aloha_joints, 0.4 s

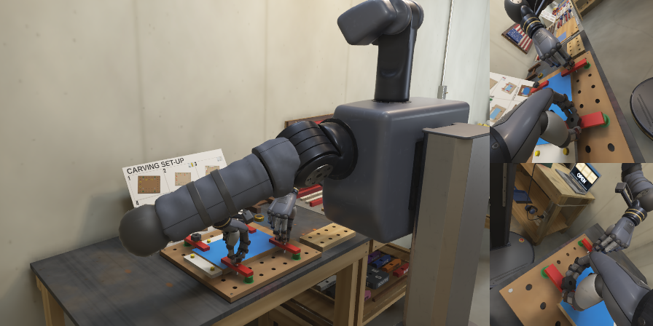R joints 49 29 -66 97 87 -75 -61, 415 -28 58, 0 0 -100, -44 90 0, 25, tips 15 27 124, 24 66 125, 6 67 125, -10 40 61, -21 40 55. L joints 37 64 -65 122 67 -46 -14, 389 172 57, 0 1 -100, -41 91 1, 25, tips 16 -27 124, 23 -67 124, 6 -67 124, -10 -40 61, -21 -39 55. Torso joints 790. Base. Camera -507 762 628, 79 -55 -26, -57 -82 0
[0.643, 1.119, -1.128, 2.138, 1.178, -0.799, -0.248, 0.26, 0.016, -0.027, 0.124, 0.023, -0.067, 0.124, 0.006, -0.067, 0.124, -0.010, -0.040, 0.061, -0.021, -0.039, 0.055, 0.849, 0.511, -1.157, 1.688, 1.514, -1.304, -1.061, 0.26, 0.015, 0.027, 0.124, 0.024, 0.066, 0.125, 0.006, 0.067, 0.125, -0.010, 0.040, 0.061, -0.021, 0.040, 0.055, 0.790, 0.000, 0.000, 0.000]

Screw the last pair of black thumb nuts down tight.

[0.839, 0.968, -1.215, 1.880, 1.710, -1.147, -1.198, 0.11, 0.016, -0.042, 0.120, 0.023, -0.061, 0.123, 0.006, -0.061, 0.122, -0.010, -0.041, 0.057, -0.021, -0.040, 0.052, 0.693, 0.626, -1.105, 1.963, 1.024, -1.067, -0.214, 0.11, 0.016, 0.045, 0.119, 0.023, 0.059, 0.123, 0.005, 0.060, 0.123, -0.010, 0.040, 0.058, -0.021, 0.041, 0.052, 0.790, 0.000, 0.000, 0.001]
